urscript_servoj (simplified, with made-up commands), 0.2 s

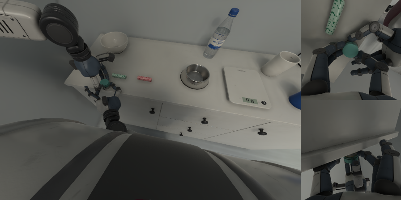R joints 33 -11 104 99 -58 52 148, 473 275 10, 84 53 -8, -54 84 0, 34, tips 0 -29 145, 23 78 145, 0 23 144, -23 78 145. L joints 150 63 46 131 -84 -72 85, 478 286 33, 1 -1 -100, -91 -42 -1, 35, tips 0 26 144, 23 -23 146, 0 -27 146, -23 -78 145. Torso joints 92. Camera 244 13 404, 45 9 -89, 20 -98 0
right: servoj([0.5679, -0.1847, 1.8178, 1.7241, -1.0145, 0.9128, 2.5867])
right: rq_move(187)
right: set_thumb([0.000, -0.029, 0.145])
right: set_index([0.023, 0.078, 0.145])
right: set_middle([0.000, 0.023, 0.144])
right: set_ring([-0.023, 0.078, 0.145])
left: servoj([2.6175, 1.1043, 0.8107, 2.2876, -1.4718, -1.2566, 1.4908])
left: rq_move(184)
left: set_thumb([0.000, 0.026, 0.144])
left: set_index([0.023, -0.023, 0.146])
left: set_middle([0.000, -0.027, 0.146])
left: set_ring([-0.023, -0.078, 0.145])
set_torso([0.092])

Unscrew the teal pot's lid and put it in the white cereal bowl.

right: servoj([0.5671, -0.1860, 1.8198, 1.7205, -1.0160, 0.9129, 2.5910])
right: rq_move(166)
right: set_thumb([0.000, -0.035, 0.145])
right: set_index([0.023, 0.090, 0.138])
right: set_middle([0.000, 0.030, 0.145])
right: set_ring([-0.023, 0.089, 0.139])
left: servoj([2.6081, 1.0926, 0.8072, 2.2826, -1.4706, -1.2553, 1.4854])
left: rq_move(167)
left: set_thumb([0.000, 0.032, 0.145])
left: set_index([0.023, -0.030, 0.146])
left: set_middle([0.000, -0.031, 0.146])
left: set_ring([-0.023, -0.090, 0.139])
